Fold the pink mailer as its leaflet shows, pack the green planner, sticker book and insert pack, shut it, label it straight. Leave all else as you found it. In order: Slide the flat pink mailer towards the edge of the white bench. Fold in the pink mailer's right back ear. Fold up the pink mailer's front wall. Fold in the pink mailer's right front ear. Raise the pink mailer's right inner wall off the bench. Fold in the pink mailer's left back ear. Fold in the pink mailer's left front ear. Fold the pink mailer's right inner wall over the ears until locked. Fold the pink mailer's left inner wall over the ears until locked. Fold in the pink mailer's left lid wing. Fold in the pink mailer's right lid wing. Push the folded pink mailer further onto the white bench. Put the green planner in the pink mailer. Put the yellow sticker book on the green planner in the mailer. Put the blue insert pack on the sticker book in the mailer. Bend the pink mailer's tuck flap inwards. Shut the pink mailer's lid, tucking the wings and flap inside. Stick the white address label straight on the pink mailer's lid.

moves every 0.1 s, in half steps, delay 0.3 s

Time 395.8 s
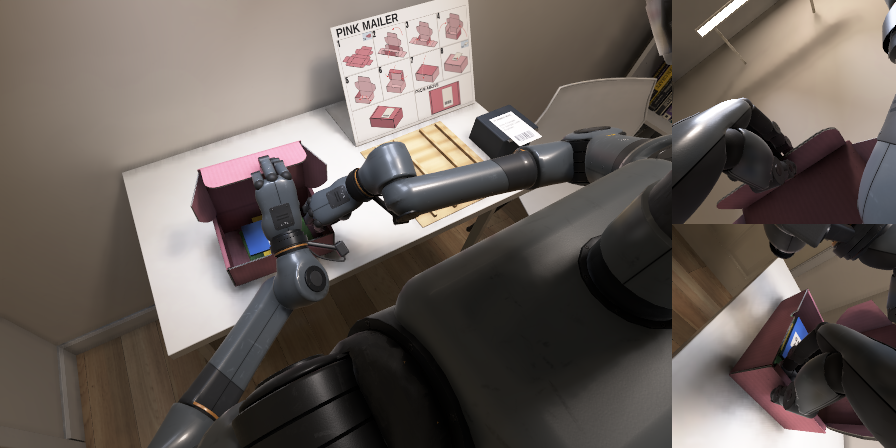C554 R494664370485593534408500460003t516536624i524555625m506556625r487556622e611614371 L469626372463522590508598480003t517462623i524442626m506442625r486457556e448626246

L496534502491500495500i501488497m500488498r500501505
L495542504491498495500t500505500i501493497m500493499r500501505
L495540509487498495500t500502500r500501505
L494532511484500494500i500502499m500502500
L493520509489500494500i500504500m500505500
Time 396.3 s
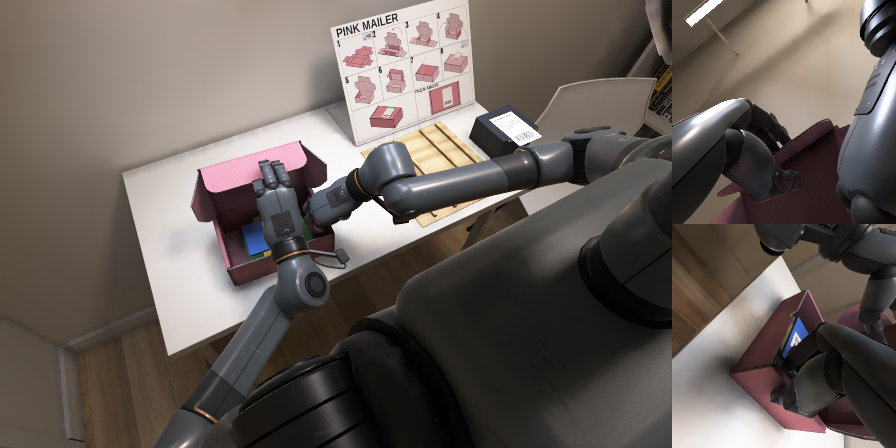C554 R494664370485593534408500460003t516536624i524555625m506556625r487556622e611614371 L469632371464528589511596474034t517476624i526425625m506425624r487458561e449627245

L496512506i499505502m500508500
L495508504i499505502m500510500
Lm500511500
Li500504501m500510500
L498502501i500501500m500509499
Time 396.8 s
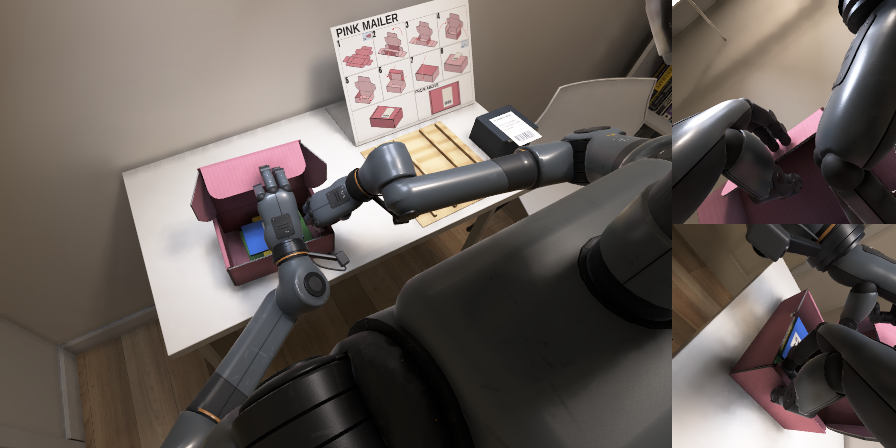C554 R494664370485593534408500460003t516536624i524555625m506556625r487556622e611614371 L469639373465537586514593466038t517478624i526425623m506420624r487459566e450628245

L500490496
L502474490497500499500m500506499
L502460488495500498500m500504499
L501454493492500497500m500502499
L498450501489498494500m500499500
